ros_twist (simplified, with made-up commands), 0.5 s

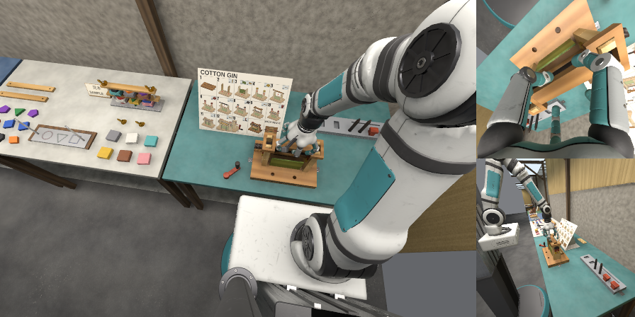R 424 42 1016, 4 1 -100, 100 0 4, 87, tips 0 -19 146, 51 -17 147, 40 55 147, -40 55 147, -50 -16 146. Base. Camera 2 197 1723, 43 7 -90, 16 -99 0

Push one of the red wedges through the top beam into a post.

twist: {linear: {x: -0.001, y: 0.002, z: 0.014}, angular: {x: 0.00, y: 0.00, z: 0.00}}
gripper: {position: 0.090}
thumb: {thumb_x: 0.000, thumb_y: -0.011, thumb_z: 0.004}
index: {index_x: 0.008, index_y: -0.004, index_z: 0.001}
middle: {middle_x: 0.002, middle_y: 0.002, middle_z: 0.000}
ring: {ring_x: -0.002, ring_y: 0.002, ring_z: 0.000}
little: {little_x: -0.011, little_y: -0.003, little_z: 0.004}
cmd_vel: {linear: {x: 0.000, y: 0.000}, angular: {z: 0.000}}
